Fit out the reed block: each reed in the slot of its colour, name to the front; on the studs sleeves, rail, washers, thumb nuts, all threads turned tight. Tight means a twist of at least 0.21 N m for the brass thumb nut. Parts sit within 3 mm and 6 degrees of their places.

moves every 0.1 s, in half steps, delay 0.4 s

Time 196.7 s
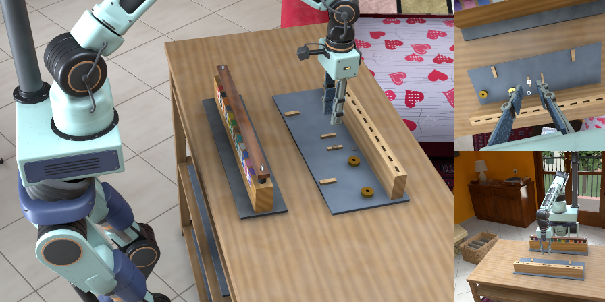C540 R564765602500600499473501596035e486658606

R500504500500500498500
hold
hold
R500520500
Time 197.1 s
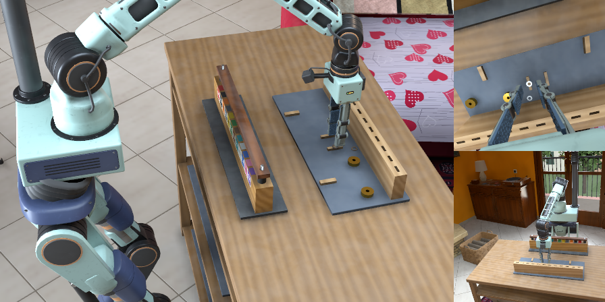C540 R565778602501600500476500597035e490663606

R498538500
R498532500
hold
hold
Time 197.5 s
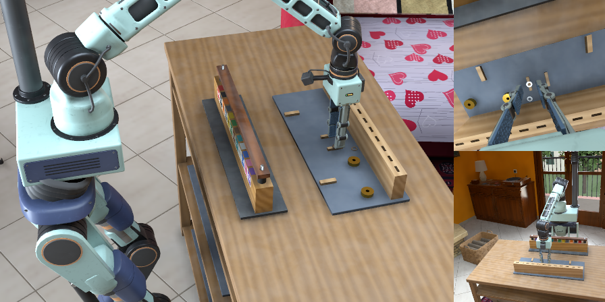C540 R565778602501600500476501597035e490663606

hold
R502500500500500500477
hold
hold
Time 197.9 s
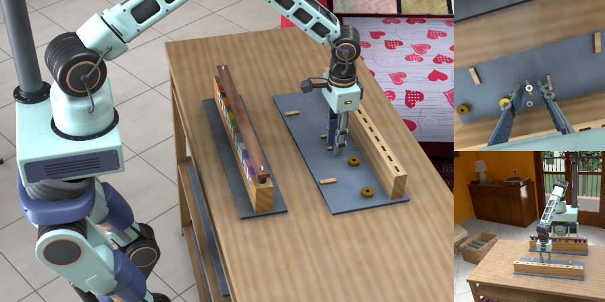C540 R565784602501600500476501597035e491665606

hold
hold
hold
R500498500
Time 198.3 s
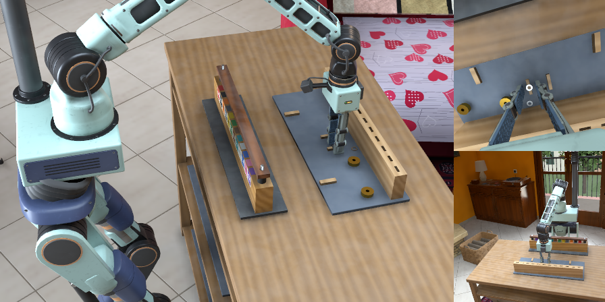C540 R565784602501600500476501597018e491665606

R500492500500500500496
R498480500
R496452501e483474504
R495424503e474462504
R490404509e465450501
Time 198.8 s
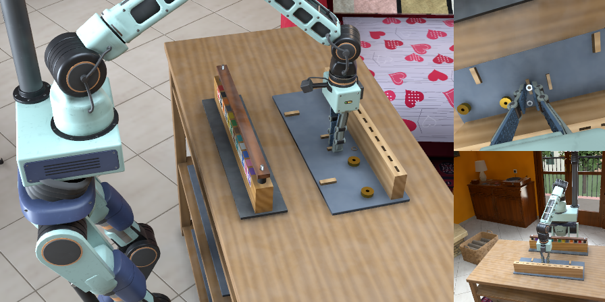C540 R565783602501600500476501597015e491665606

R481402513e461448500
R467404523e450444505
R453420533
R438442547
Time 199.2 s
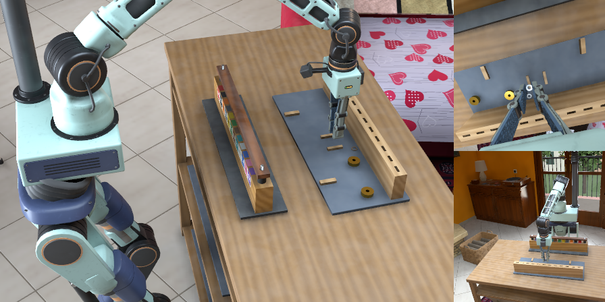C540 R564771603502600500476501597015e487660607

R424468557499502502500
R417486562
R416496561500502502500
R416500561
